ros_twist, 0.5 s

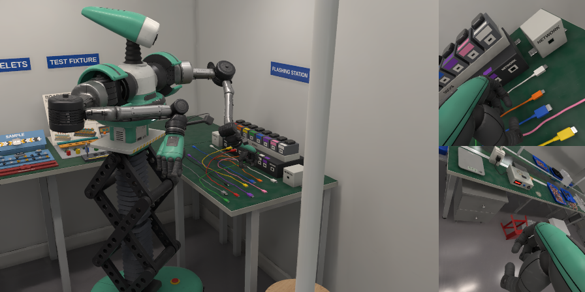R 377 -359 251, 0 0 -100, 26 -97 0, 8, tips 18 30 107, 18 64 108, 6 44 74, -10 40 66, -21 39 60. L 399 278 55, -1 0 -100, -57 -82 0, 9, tips 17 -30 107, 18 -64 108, 6 -43 75, -10 -40 66, -21 -39 59. Base. Camera 935 -1410 763, -35 88 -32, 93 37 0

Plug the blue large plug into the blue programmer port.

right_twist: {linear: {x: 0.000, y: 0.000, z: 0.000}, angular: {x: 0.00, y: 0.00, z: 0.00}}
right_gripper: {position: 0.008}
right_thumb: {thumb_x: 0.000, thumb_y: 0.000, thumb_z: 0.000}
right_index: {index_x: 0.000, index_y: 0.000, index_z: 0.000}
right_middle: {middle_x: 0.000, middle_y: 0.000, middle_z: 0.000}
right_ring: {ring_x: 0.000, ring_y: 0.000, ring_z: 0.000}
right_little: {little_x: 0.000, little_y: 0.000, little_z: 0.000}
left_twist: {linear: {x: -0.001, y: 0.000, z: -0.056}, angular: {x: 0.01, y: -0.01, z: -0.08}}
left_gripper: {position: 0.009}
left_thumb: {thumb_x: 0.000, thumb_y: 0.000, thumb_z: 0.000}
left_index: {index_x: 0.000, index_y: 0.000, index_z: 0.000}
left_middle: {middle_x: 0.000, middle_y: 0.000, middle_z: 0.000}
left_ring: {ring_x: 0.000, ring_y: 0.000, ring_z: 0.000}
left_little: {little_x: 0.000, little_y: 0.000, little_z: 0.000}
cmd_vel: {linear: {x: 0.000, y: 0.000}, angular: {z: 0.000}}
